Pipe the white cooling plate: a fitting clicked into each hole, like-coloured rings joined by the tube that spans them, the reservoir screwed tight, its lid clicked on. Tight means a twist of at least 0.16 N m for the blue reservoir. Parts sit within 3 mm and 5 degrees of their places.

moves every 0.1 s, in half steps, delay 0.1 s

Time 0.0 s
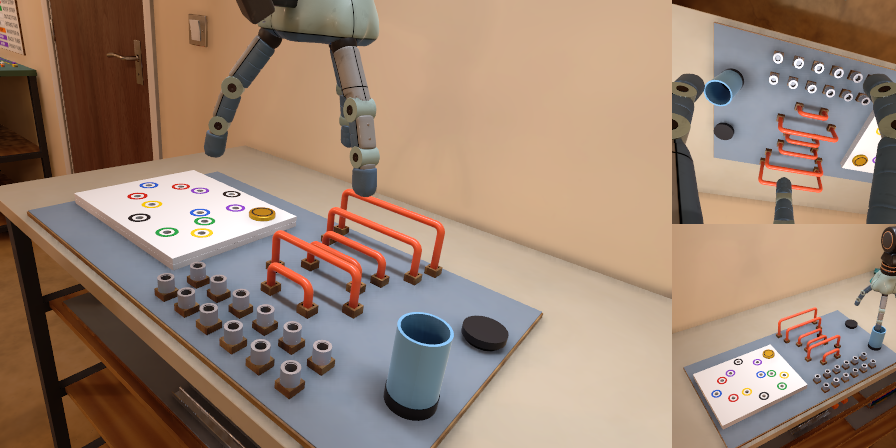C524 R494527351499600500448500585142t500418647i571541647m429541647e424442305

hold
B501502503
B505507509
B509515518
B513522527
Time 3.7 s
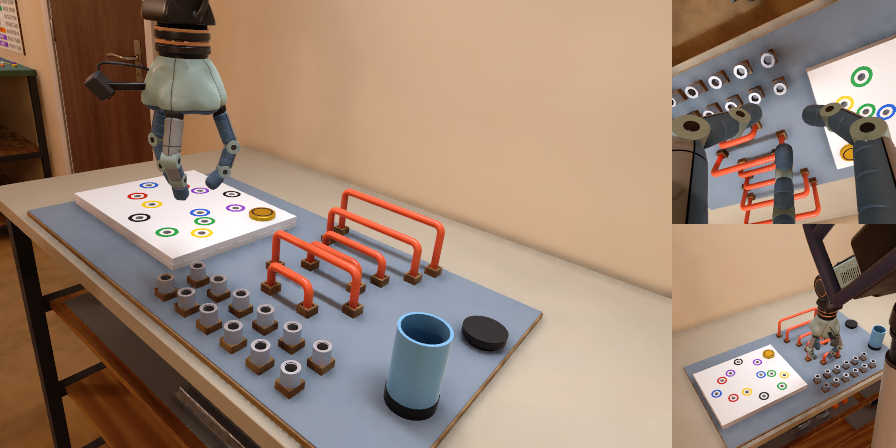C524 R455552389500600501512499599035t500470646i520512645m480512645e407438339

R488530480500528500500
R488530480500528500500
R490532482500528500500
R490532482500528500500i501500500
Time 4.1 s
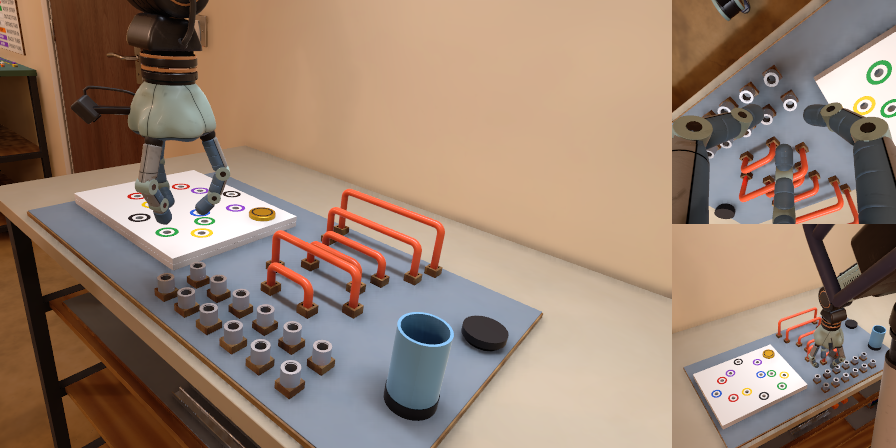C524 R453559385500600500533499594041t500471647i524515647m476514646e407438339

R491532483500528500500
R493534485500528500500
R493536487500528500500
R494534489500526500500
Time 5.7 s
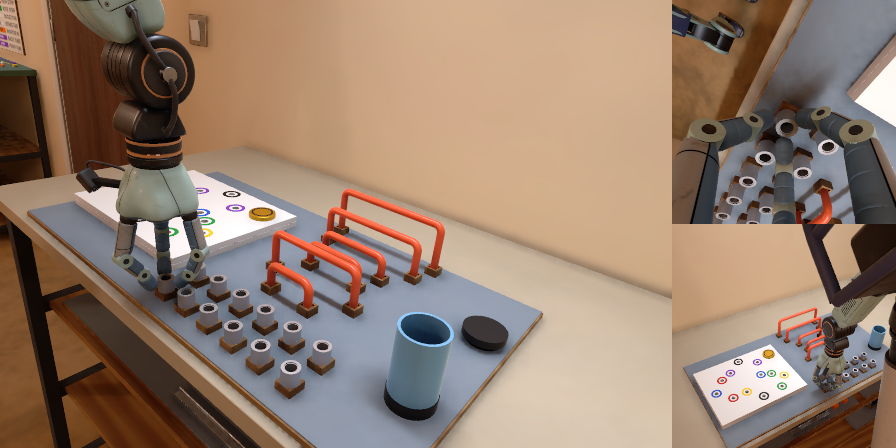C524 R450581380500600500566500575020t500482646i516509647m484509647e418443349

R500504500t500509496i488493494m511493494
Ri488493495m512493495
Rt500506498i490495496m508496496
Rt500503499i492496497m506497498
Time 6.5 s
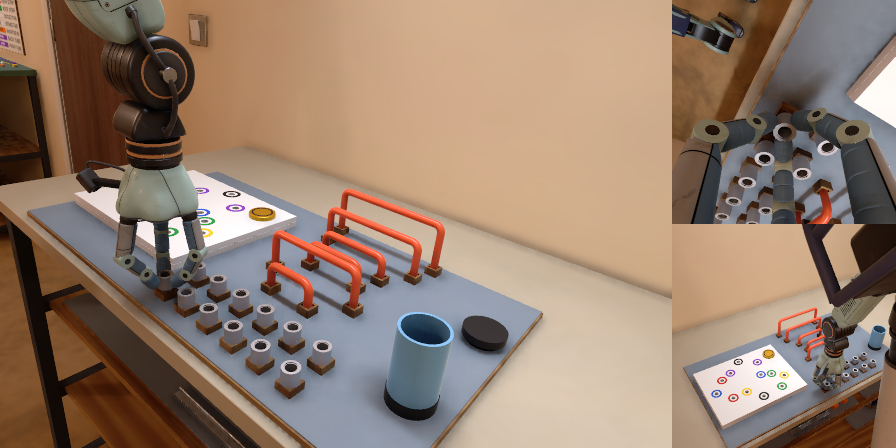C524 R450577380501600500566500575016t500484646i514508646m486507646e415442347

R504442559t500505498
R507454585t500506498i490495495m509496496
R507470599t500507497i489495494m511496495
R509486606
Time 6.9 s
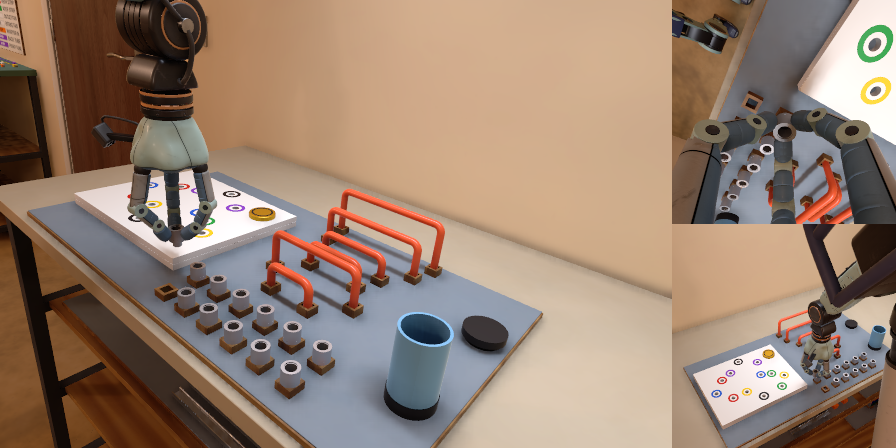C524 R451567397501600499566500575015t500485646i514508646m486507646e413442349

R508498605
R506514589
R504528568
R504530540
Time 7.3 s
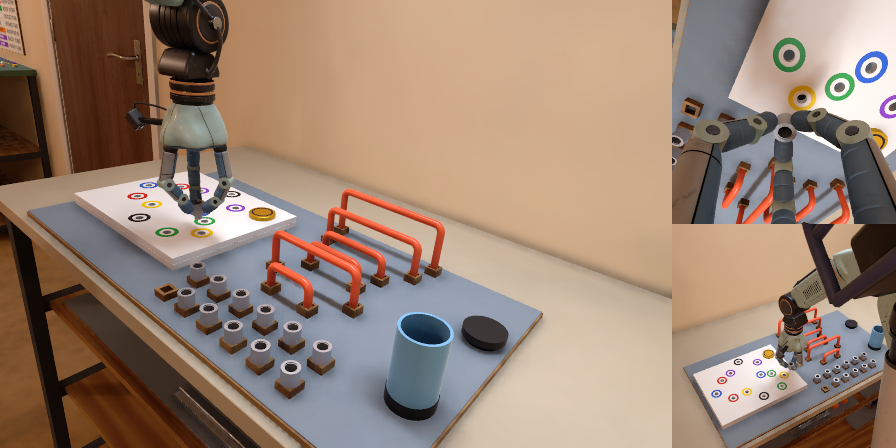C524 R452570417500600499566501575015t500485646i514508646m486507646e418449362

R502526516
R501514501
hold
hold
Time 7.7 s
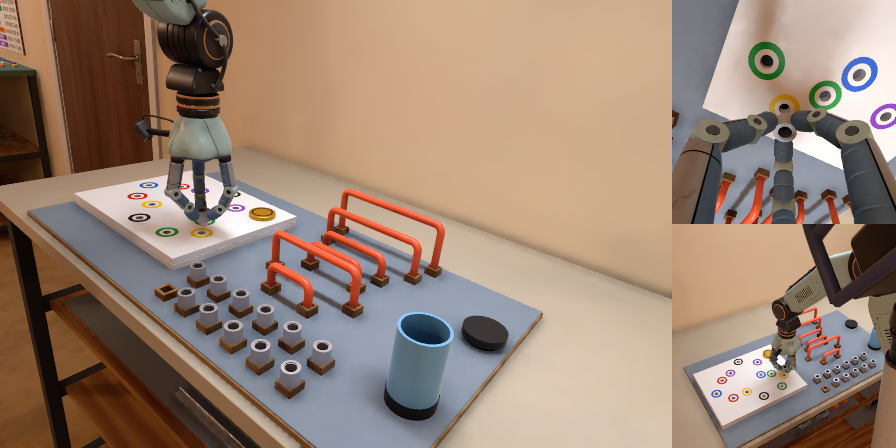C524 R453573418500600500566500575015t500485646i514508646m486507646e420451364

hold
R497506500
R494510500
R496510499
R499512499
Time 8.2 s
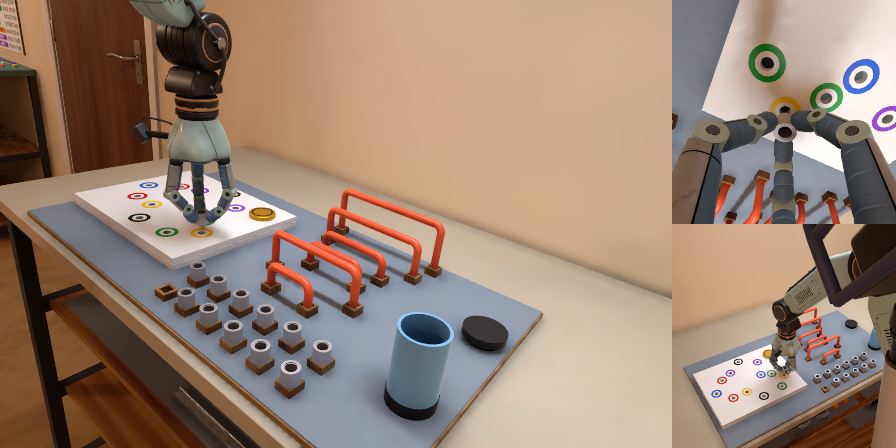C524 R452575418501600500566500575015t500485646i514508646m486507646e420451365

R500516500
R500520500
R500512500
R500504500
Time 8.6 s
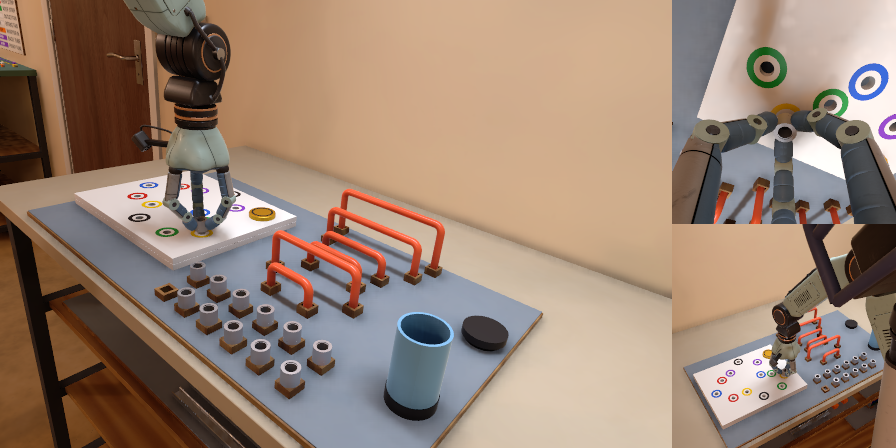C524 R452578418501600500566500575015t500485645i514508646m486508646e421453366

hold
hold
R500504500t500513493i480490487m519491488
R500508500t500522487i470484477m530485478
R500514500t500524485i467482473m533483474
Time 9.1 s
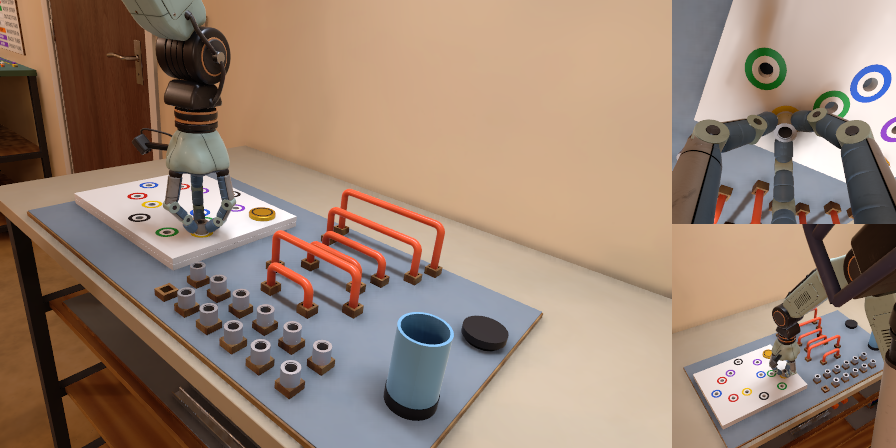C524 R452579418501600500566500575014t500486645i513508645m487507645e421453367

R500520500
R500524500m532484475
R500526500t500523485i468482475m531483475
R500524500
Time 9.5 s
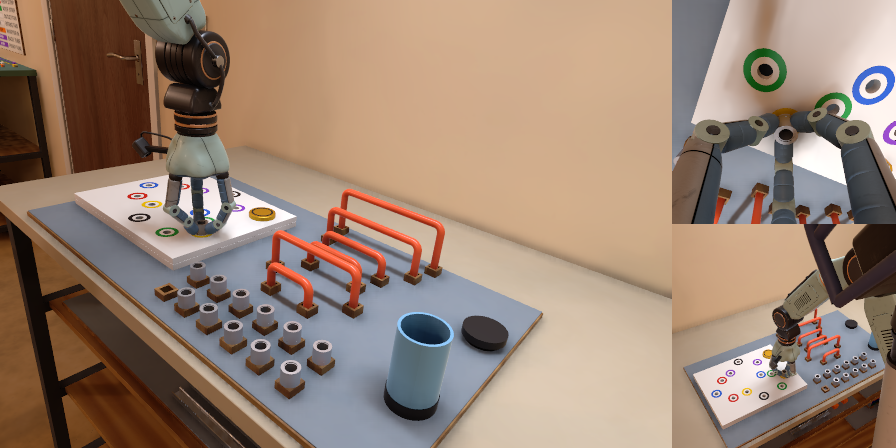C524 R452580418501600500566499575012t500487644i513507644m487507644e421453367

R500524500
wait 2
R500510500t500512494i482490490m517490490
R500494500t500500501i499500500m501500500
R500482500t500498500i501501500m499501500
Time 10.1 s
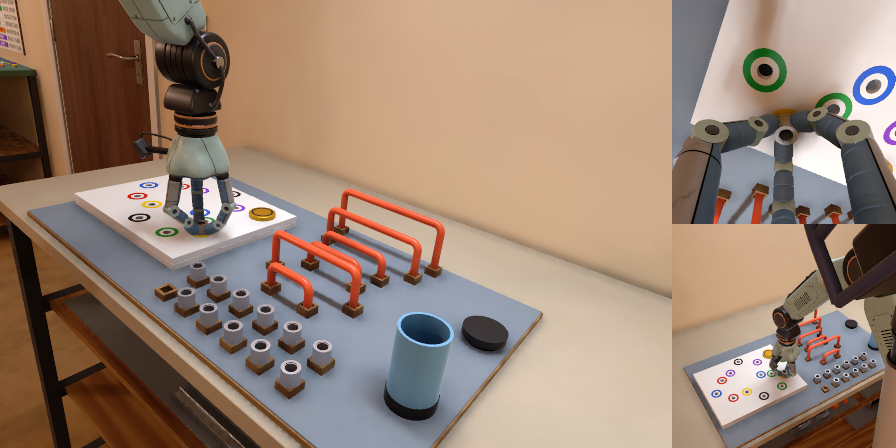C524 R452579418501600500566500575013t500486644i514507645m487507644e421453367

R500466494t500496499i503502499m497502499
R502448474t500490500i508505500m492505500
R506442448t500489501i509506500m491506501
R510454423t500491502i507505501m492505502
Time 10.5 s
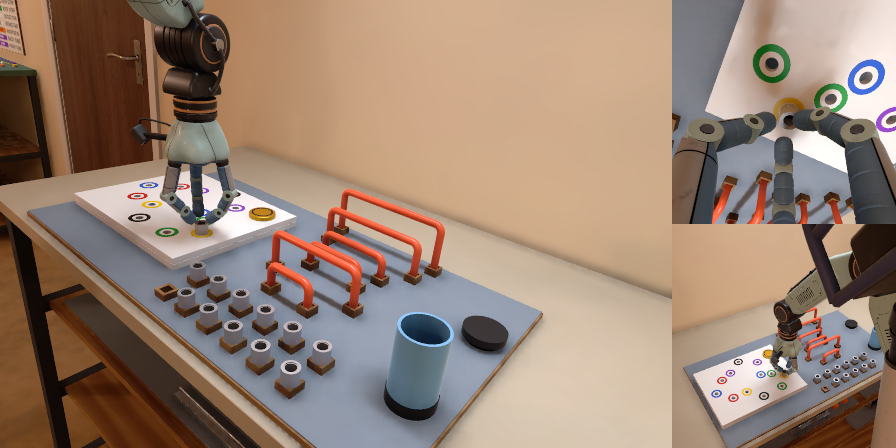C524 R453570413501600500566499575031t500477645i521512645m480511645e418447359

R514472408t500495502i504503501
R514488399
R514498396t500498501m499501501
R514508399
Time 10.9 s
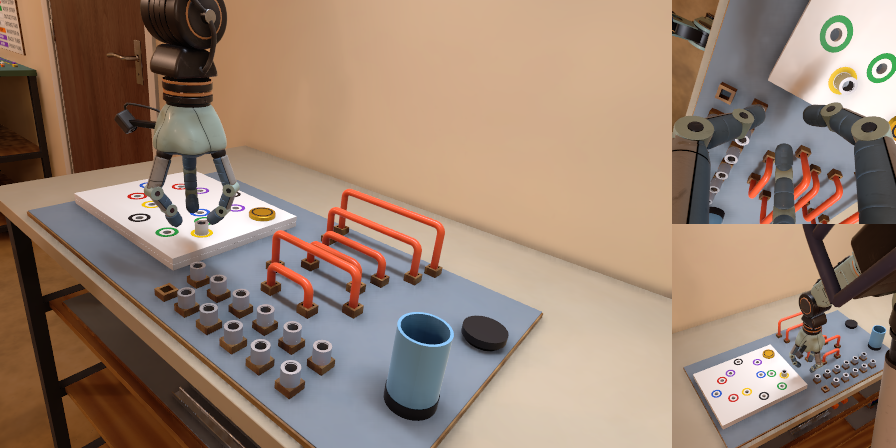C524 R455566394500600501566499575040t500472647i524514646m476514646e413441346

R512516404
R511524419
R509530439
R505530466
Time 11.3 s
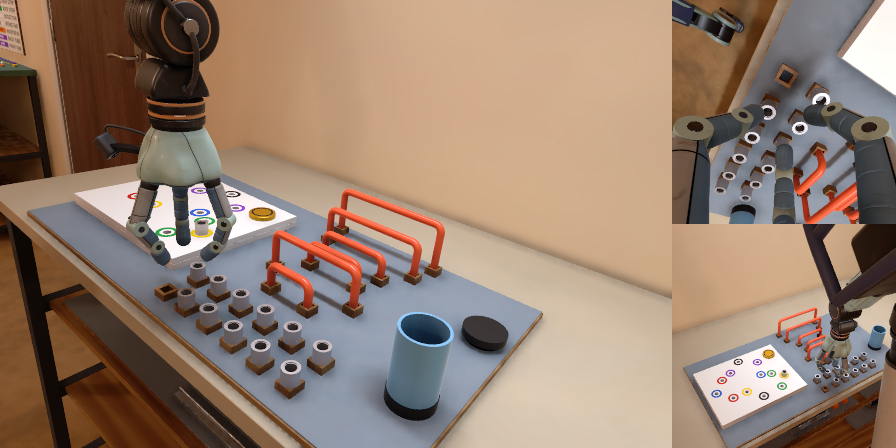C524 R458570375500600501566499575041t500471647i525514646m475515647e414440342

R503524489
R500514497
hold
hold
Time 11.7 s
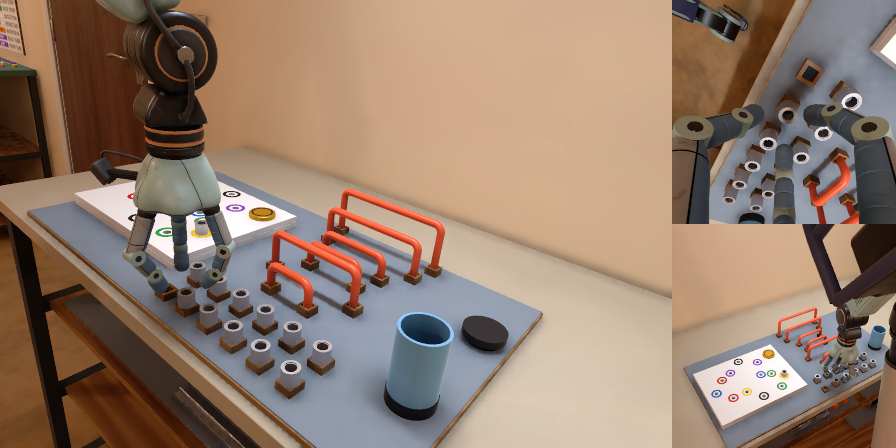C524 R458574372500600500566500575041t500471647i525514646m475515647e416441343

hold
R501520501t500506500i495497500m506496500
R503536503t500512500i490494500m511493500
R501536501t500512500i490494500
